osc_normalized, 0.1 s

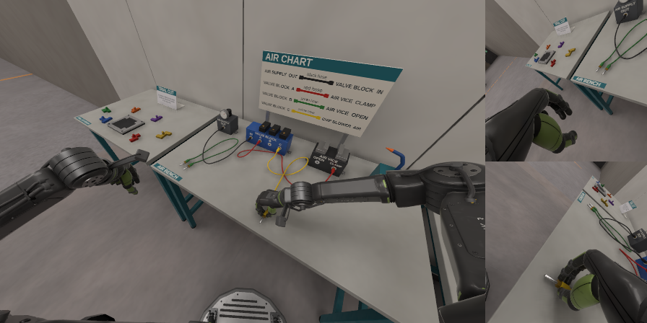R 427 -69 17, -3 -3 -100, 53 85 -4, 8, tips 15 34 124, 25 57 125, 7 58 125, -10 41 57, -22 41 52. L 403 374 202, 0 1 -100, -86 -51 -1, 28, tips 15 -25 124, 24 -68 125, 7 -68 125, -10 -41 66, -21 -40 59. Base. Camera 104 6 628, 71 4 -70, 5 -100 0

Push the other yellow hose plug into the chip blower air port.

[0.005, -0.005, 0.085, 0.037, 0.047, 0.000, 1.00, 0.000, 0.000, 0.000, 0.000, 0.000, 0.000, 0.000, 0.000, 0.000, 0.000, 0.000, 0.000, 0.000, 0.000, 0.000, 0.000, 0.000, 0.000, 0.000, 0.000, 0.000, 0.41, 0.000, 0.000, 0.000, 0.000, 0.000, 0.000, 0.000, 0.000, 0.000, 0.000, 0.000, 0.000, 0.000, 0.000, 0.000, 0.000, 0.000, 0.000]
